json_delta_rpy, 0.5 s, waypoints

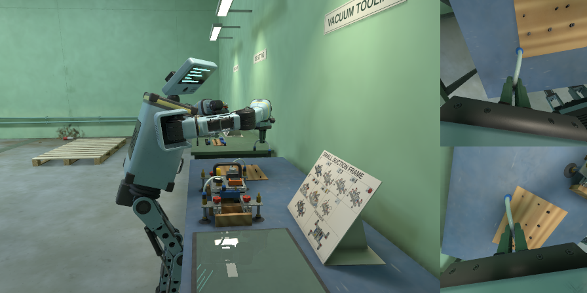R 585 -86 216, -1 0 -100, -92 -39 1, 7. L 413 243 208, 1 0 -100, -62 -78 0, 7. Base. Camera -217 -1548 529, 34 92 -20, 94 -34 -1

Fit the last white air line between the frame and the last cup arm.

{"right": {"position": {"x": 0.6, "y": -0.9, "z": 0.9}, "rotation": {"roll": 0.1, "pitch": -0.2, "yaw": 1.8}, "grip": 0.00}, "left": {"position": {"x": 0.2, "y": 0.0, "z": 0.7}, "rotation": {"roll": 0.0, "pitch": -0.1, "yaw": 0.0}, "grip": 0.00}, "base": {"forward": -1.0, "left": -1.2, "turn_left": -0.1}}
